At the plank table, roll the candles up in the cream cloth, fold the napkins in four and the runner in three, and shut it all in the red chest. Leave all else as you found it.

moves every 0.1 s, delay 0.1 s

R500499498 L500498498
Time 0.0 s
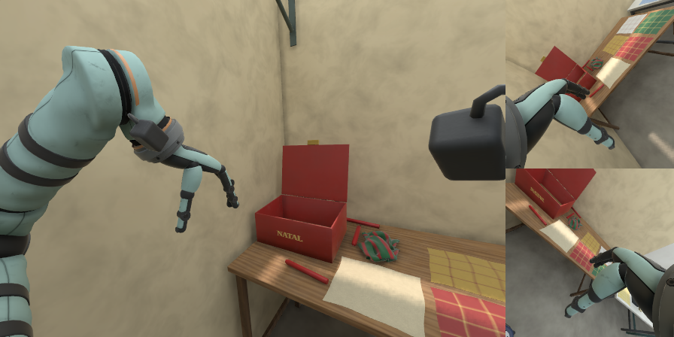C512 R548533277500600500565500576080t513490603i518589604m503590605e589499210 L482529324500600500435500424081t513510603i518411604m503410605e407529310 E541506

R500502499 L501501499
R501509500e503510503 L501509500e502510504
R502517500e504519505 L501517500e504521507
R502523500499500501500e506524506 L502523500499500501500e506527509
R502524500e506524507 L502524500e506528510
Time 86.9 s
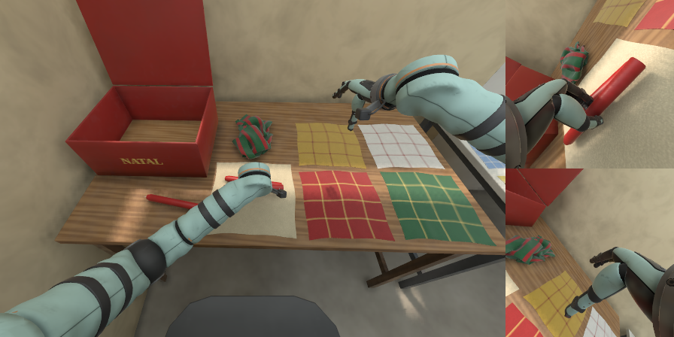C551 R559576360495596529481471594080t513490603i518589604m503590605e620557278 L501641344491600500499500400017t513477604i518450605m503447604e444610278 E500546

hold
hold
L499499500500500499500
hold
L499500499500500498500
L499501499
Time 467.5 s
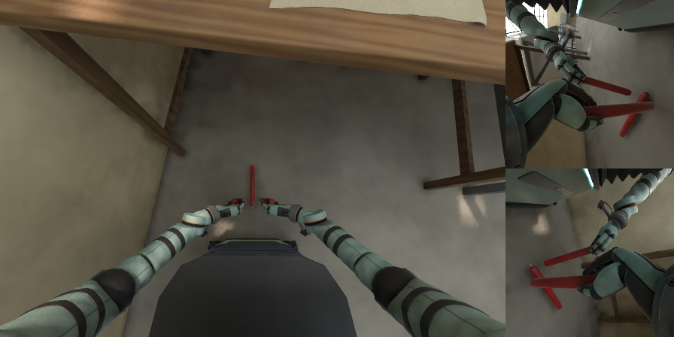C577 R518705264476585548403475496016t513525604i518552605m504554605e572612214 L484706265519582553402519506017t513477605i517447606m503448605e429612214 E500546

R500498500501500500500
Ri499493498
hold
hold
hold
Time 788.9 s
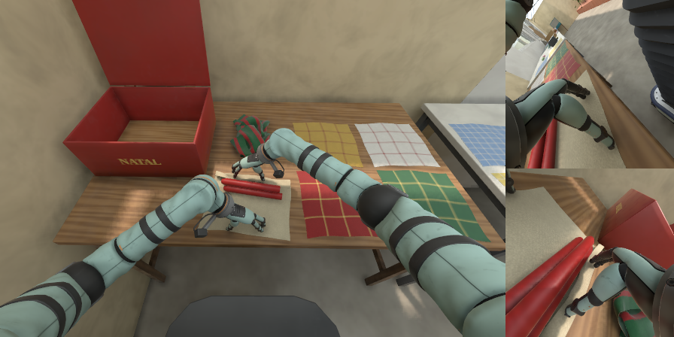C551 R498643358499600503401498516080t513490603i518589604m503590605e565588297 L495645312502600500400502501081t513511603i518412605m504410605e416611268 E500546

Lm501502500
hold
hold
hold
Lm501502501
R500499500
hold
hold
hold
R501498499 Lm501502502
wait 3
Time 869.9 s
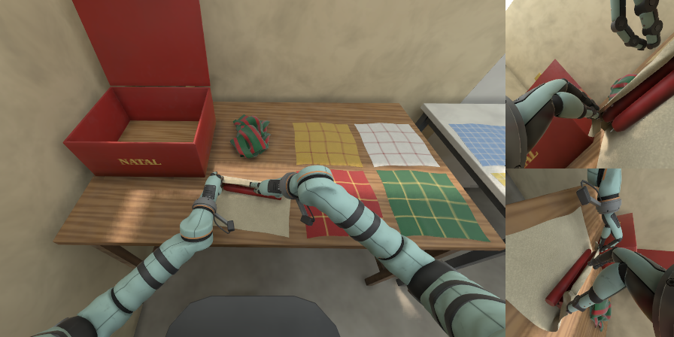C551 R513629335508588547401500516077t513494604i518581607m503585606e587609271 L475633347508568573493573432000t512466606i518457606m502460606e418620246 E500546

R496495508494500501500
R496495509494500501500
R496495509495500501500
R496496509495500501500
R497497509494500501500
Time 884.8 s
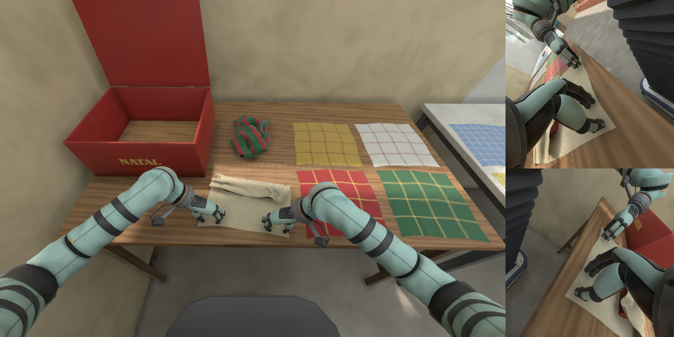C551 R519645311500600500402500521032t513517605i517562605m503562605e595611259 L468645319500600500400500501032t512483605i518438606m504438605e399603266 E500546

hold
Li500499500
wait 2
R500503500t500506500i500495500m500495500 Lt500494500i500505500m500505500
R499503500 L501502499t500495500
R498502500i500495500m500495500 L502502499t500495500m500505500
Rt500506500i500494500m500495500 L502502499t501495500i500505500m500505500
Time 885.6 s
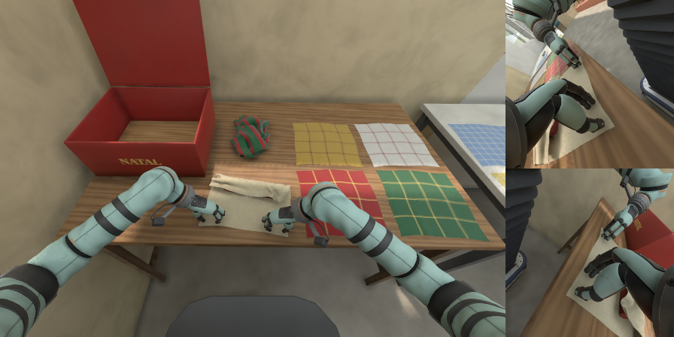C551 R519645311500600500402500521026t512520605i517559606m503558605e594611260 L469645319500600500400500501026t512480605i518441605m504442605e399603266 E500546

R499502500t500505500i500494500m500495500 L502502499t500495500i500505500m500505500
R498502500t500505500i500494500m500495500 L502502499i500505500m500505500
Rt500505500i500493500m500495500 L502503499t500495500i500506500m500505500
R499503500t500505500i500493500m500495500 L502503499t500495500i500506500m500505500
R499502500t500505500i500498500m500495500 L501502499t500495500i500506500m500505500
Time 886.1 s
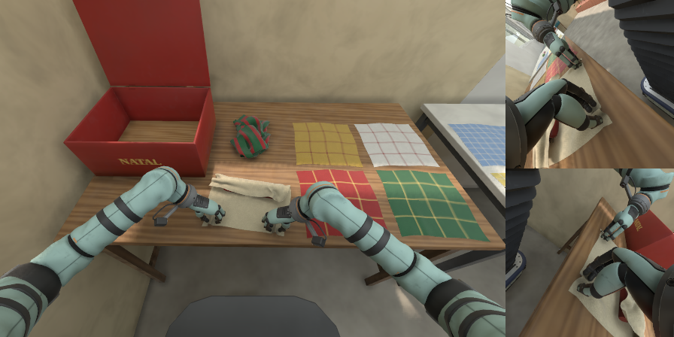C551 R517645311500600500402500521013t512526605i517553606m503551605e593611260 L470645319501600500400501501015t512475605i517447606m504449605e400604267 E500546

R499502500t500506500i500499499m500495500 L501502499t500494500i500507500m500505500
R499502500t500506500m500495500 L501503499t500494500i500507500m500505500
R499502500t500506500m500494500 L501503499t500494500i500501499m500505500
R498502500t500507500m500494500 L500503499t500494500m500506500
Rt500508499m500494499 Lt500494499m500506499
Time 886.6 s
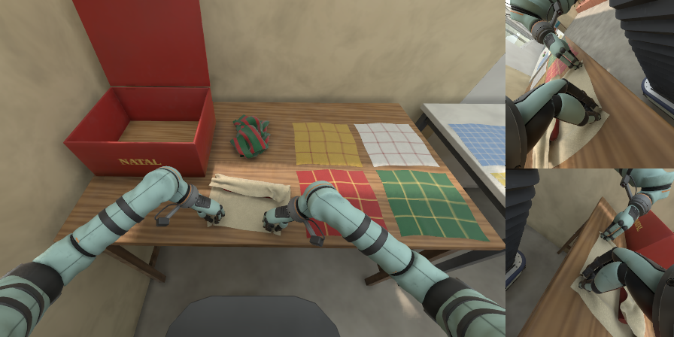C551 R516645312500600500402500521002t512532605i517551605m503543606e592611261 L471645319501600500400501501001t512468605i517453606m504456606e400604267 E500546

Rt501508499m500498499 L499503500t501492499m500506499
Rt502515494i500493498m501495497 Lt501492499m500502499
R500502499t503526489i500485495m501490495 Lt501486495i500506498m500504497
Rt504532485i499482493m501487494 L499502500t503476489i499513495m501508495
Lt504470484i499518492m501511494
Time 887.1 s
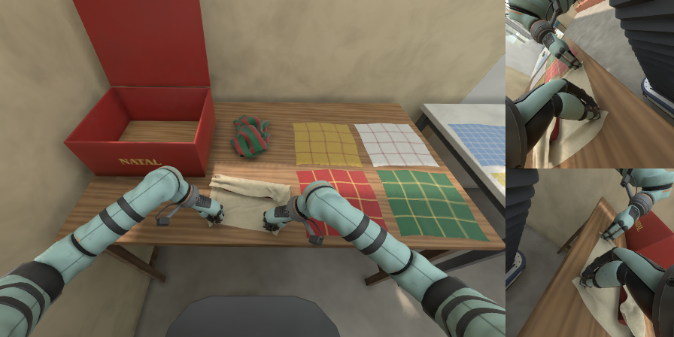C551 R516645312500600500402500521000t513537605i518547604m503542606e593612261 L471644319500600500400500501000t513465605i518452605m503458606e400604267 E500546

L500502499
Ri501484493
Li499515493
hold
R501500500499500500500 L500500500
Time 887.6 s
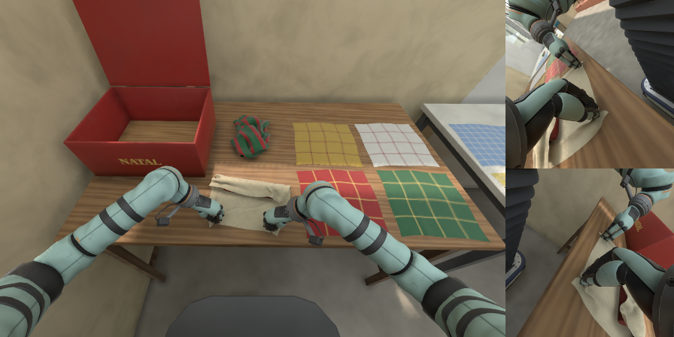C551 R516645312500600501402500521000t514537605i517547605m504541606e593611261 L471645319500600500400500501000t513464605i520455604m504458606e400604267 E500546

R501497501 L500496501i496513494
R501492503499500500500 L501492503499500500500
R501488504499499500500 L501488504498500500500t503474486i494511495
R501487504498499501500 L501486504498500500500
R501487504497499501500 L501486504498500500500
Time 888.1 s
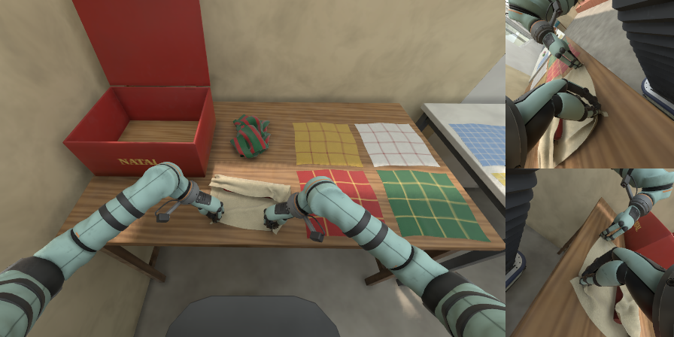C551 R516641313500600498402500520000t514537605i517547605m504541606e593609264 L472641320500600498400500501000t513460604i520456604m504459605e400601270 E500546

R502487504497499501500 L501486504497499500500i498515493
R502487505497500501500 L501486505497499500500
R501487506497500500500 L501487506498499500500
R501488506497499500500 L501487507498498500500
R501489507497499501500 L501487507498498500500
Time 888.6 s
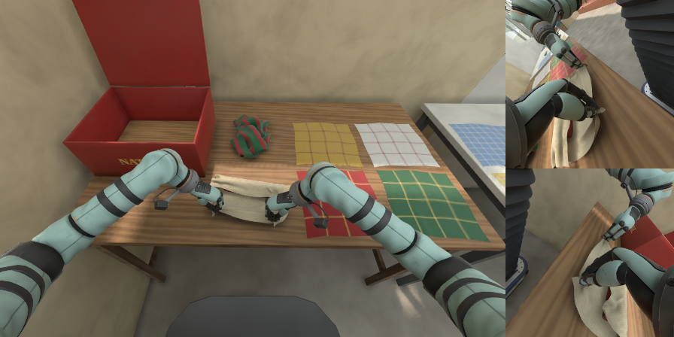C551 R517635316499600492402500519000t514537605i517547605m504541606e594605271 L472634323500600493400500499000t512459603i518454605m503459606e400597276 E500546

R502489507497500501500 L501488507498498500500t504478488
R502490505497500500500 L501489506498499500500
R501492504 L501491504498499500500
R500495502499500501500 L501495502
R500497500
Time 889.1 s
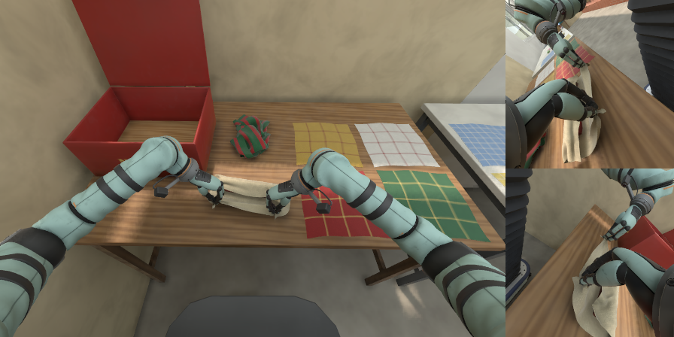C551 R518630319498599488402500518000t514537605i517547605m504541606e594601275 L473629326500599489400500496000t512459603i517453605m503459606e401594280 E500546

Lm501510494
hold
hold
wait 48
R501496503 L501494504501498500500
R502493507499500500500 L502490510501496500500
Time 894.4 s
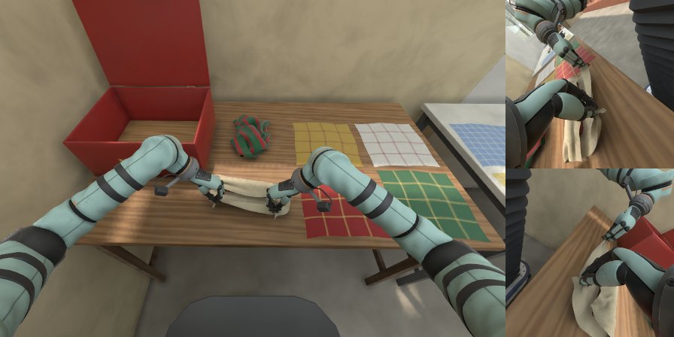C551 R518630320497599487402500518000t514537605i517547605m504541606e594601275 L473629327500599489400500496000t512459603i517453605m504459606e401593280 E500546

R502492510498500500500e495495509 L503488514502494500500
R503491512497500500500e495495510 L504487516502493500500
R503490512 L503489516503493501500
R503491513498500500500 L503491516504493501500
R504493513498500500500 L503494515504492501500
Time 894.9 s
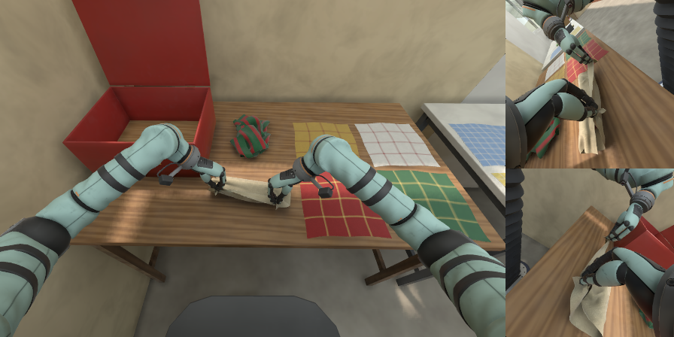C551 R519625326497599483402500518000t514537605i517547605m504541606e593597281 L474623336500600494401499484000t512459603i517453605m504459606e403591284 E500546

R504495514498500500500 L503496514504492501500e508503503
R504496514498500501500 L503497513504493501500
R504497514498500501500 L503498513504493501500
R504498515 L503499513505493501500
R503499515499500500500 L503501512505492501500
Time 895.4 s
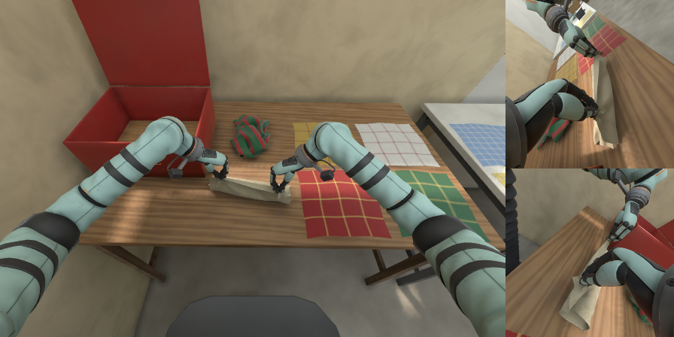C551 R521624334496598479402500518000t514537605i517547605m504541606e590594286 L476622344499600500405499470000t512459603i517453605m504459606e407592286 E500546

R503501514498500500500 L502502511504492501500
R503502513 L502502511504493502500
R502501510499500500500 L502501509504494501500
R502500507 L501500505502496501500
R501500503 L501499502
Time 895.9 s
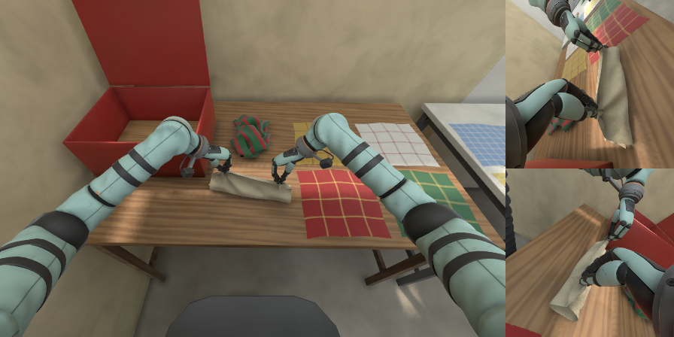C551 R523625342496597475402500518000t514537605i517547605m504541606e586591290 L477624351497600507409500458000t512459603i517453605m504459606e409593286 E500546

hold
R500498499 L500498499501500500500
hold
hold
hold
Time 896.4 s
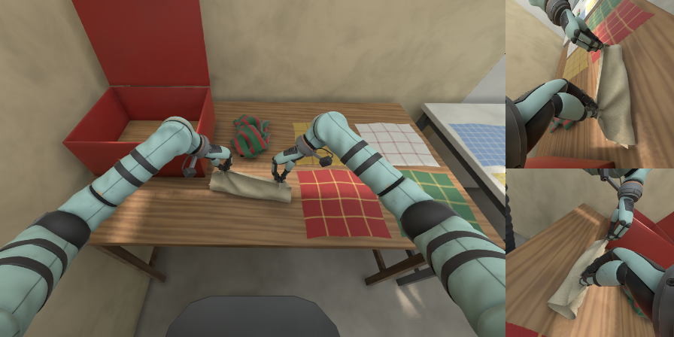C551 R523625342496597476402500518000t514537605i517547605m504541606e586591290 L478624351496600507409500458000t512459603i517453605m504459606e410593287 E500546

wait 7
Lt504477487
hold
hold
hold
hold
hold
hold
R501500501 L500500501501499500500
R501502503 L501501502501497500500
R501503505499500500500 L501503504501496501500
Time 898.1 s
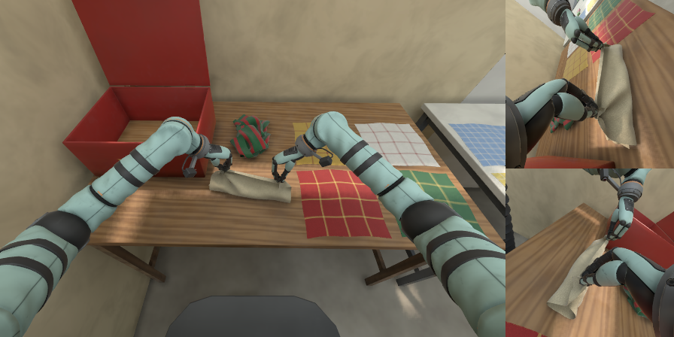C551 R523626343496597476402500518000t514537605i517547605m504541606e585591290 L478624352496600508410500456000t512460603i517453605m504459606e410593287 E500546

R502504506 L501504505502496501500
R502504506 L501503505503496501500
R501504506499501501500 L501504505502496501500
R501504505 L501504505502496501500
R502505505500500500500 L501505505502496501500
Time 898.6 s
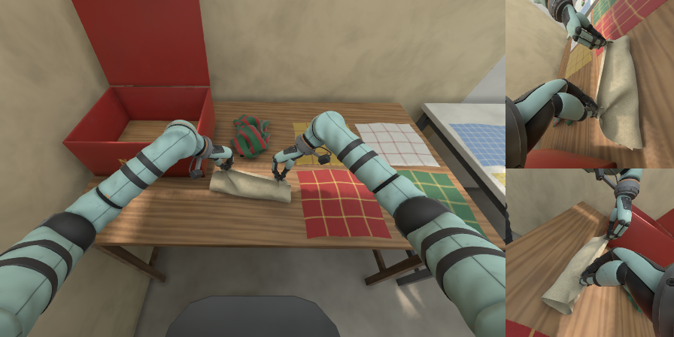C551 R523629347495596474402500519000t514537605i517547605m504541606e582590292 L478627355494599510414500450000t512460603i517453605m504459606e412595287 E500546

R502506505 L501506504502496501500
R501506504 L501507504502495501500
R501506503 L501508505501495501500
R501506503 L501509505501496500500
R501506504501500499500 L500510504501496500500
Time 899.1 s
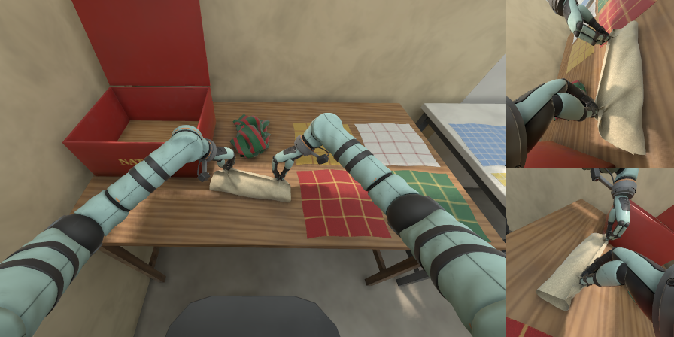C551 R524633350495596474402500518000t514537605i517547605m504541606e579590293 L479632359492599512418500443000t512460603i517453605m504459606e416597286 E500546

R501506503502500499500 L500509503500496500500
R501504501502500500500 L500507502
R501502501 L501504501501499500500
R500501500 L500501500
R500499499 L499499499500499501500
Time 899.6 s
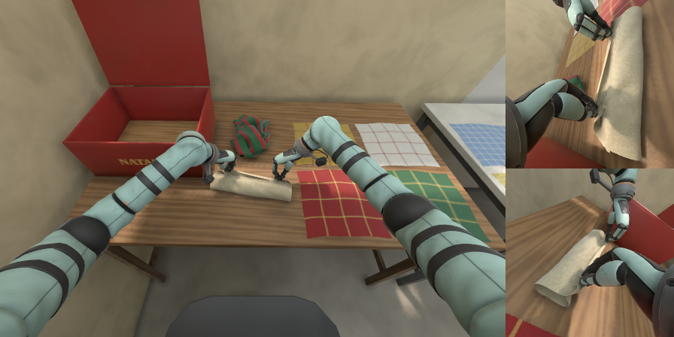C551 R524636352495597475402500518000t514537605i517547605m504541606e577591293 L479637360491599512421501439000t512460603i517453605m504459606e417598286 E500546

hold
hold
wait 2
R500499499t502527487i500486494m500491494 L501499500t504480489i500514493m500509494
R500500500t500511494i500495497m499501497 L501500500t502493496i500505497m500500497
R500500500502500499500t498490499i500506500m499511500 L501500500500499499500t501512501i499494500m499486501
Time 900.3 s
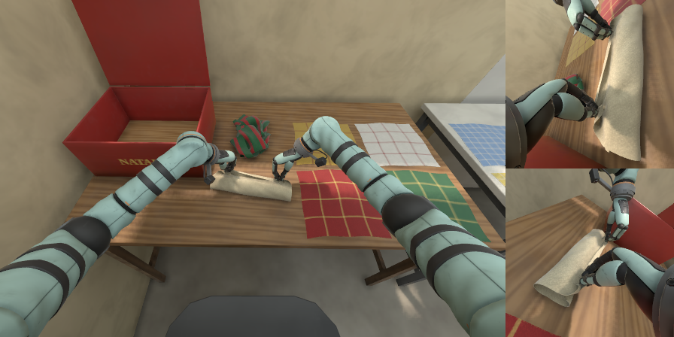C551 R524637352495597476402500518000t515537605i518547605m505541606e577591294 L479637360491599512421500439000t514460603i520453605m505458606e418598286 E500546

R500499499504500499500t498485500i499511501m499514500 L500500501500497499500t499520501i498490500m499485499
R501499499504500499500t498480499i500512501m499513499 L500500501500496500500t499523502i498490501m499484500
R501500500504500500500t499486500i500508501m500510500 L501500501501496500500t499514501m499492499
R500501501504500500500t499494500i500502500 L501500501501496500500t500505500i500498500
R500501502504500499500m500503500 L501501502500496500500m500501500
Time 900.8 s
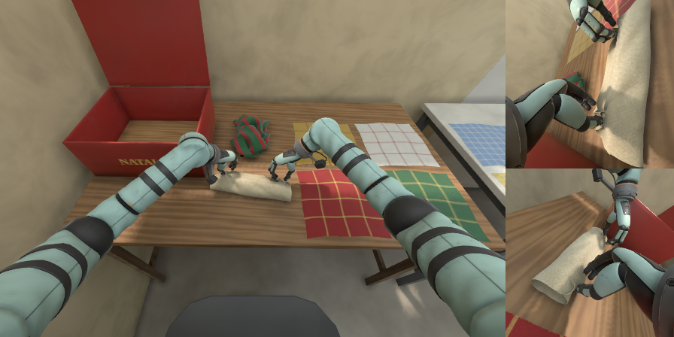C551 R525638353497598482402500518026t513520604i518559606m503557605e578592292 L480638362491599512425501434026t513480605i517441606m503441605e419599286 E500546

R500500503504500499500 L501501503500496500500m500501500
R501500503503500499500 L501500504500496500500
R501500504503500499500 L501500505500497500500
R501499506504500499500 L501499506500497500500
R501497507504500500500 L501498507500496500500
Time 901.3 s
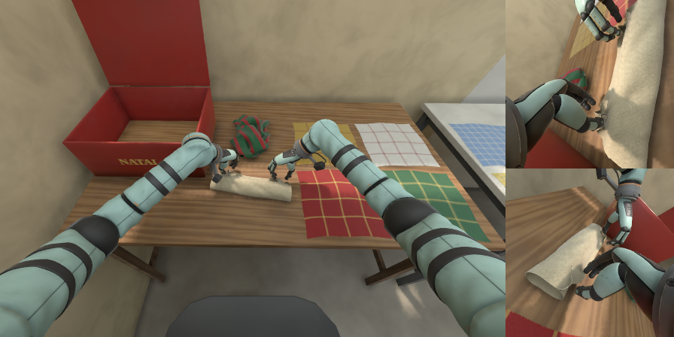C551 R525639355499599489402501518026t512520605i518559605m503559605e578592292 L480639364490599510430500429025t513480604i518442605m503442605e422599287 E500546

R502495506504500500500 L502496508501496500500
R502492506504500499500 L502492507501496500500
R501491505504500499500 L501489505500496500500
R500493502 L500493502
R500496499501500500500 L500497500
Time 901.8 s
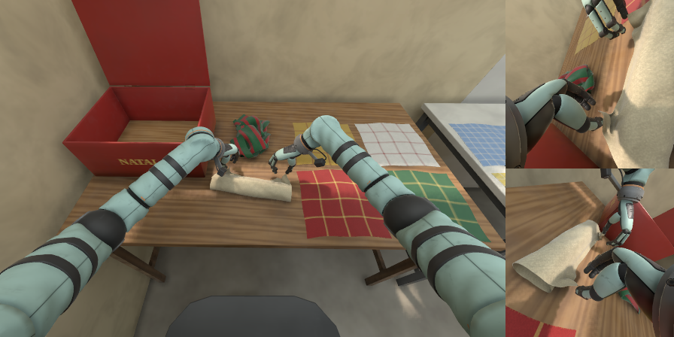C551 R526636359499600496402500518026t512520605i518559605m503559605e578591293 L481636368489599510435500424025t513480604i518442605m503442605e424597289 E500546

hold
hold
hold
hold
hold
R505491497501501500500 L501495498500498499500t500505500i500495500m500495500
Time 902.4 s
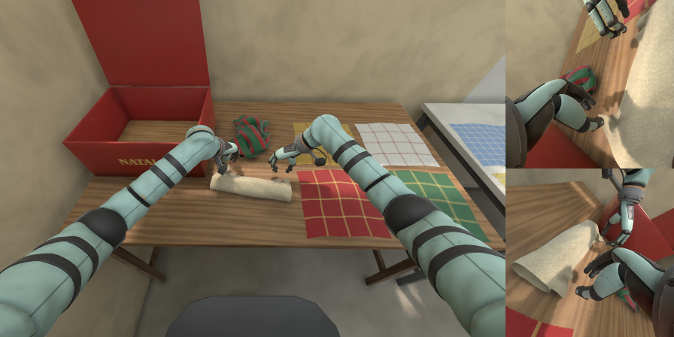C551 R526636359499600496402500518026t512520605i518559605m503559605e578591293 L481636368489599510435500424025t513480604i518442605m503442605e425597290 E500546

R510484495502502499500 L502492497499496498500t500510500i500489500m500489500
R514479493502503499500 L503490496498494498500t500515500i500484500m500484500
R517476491502503500500 L503489496498493497500t500518500i500482500m500482500
R519479487502503500500 L503489496498493497500t500517500i500485500m500484500
R520483483501503500500 L503489496498494497500t500511500i500490500
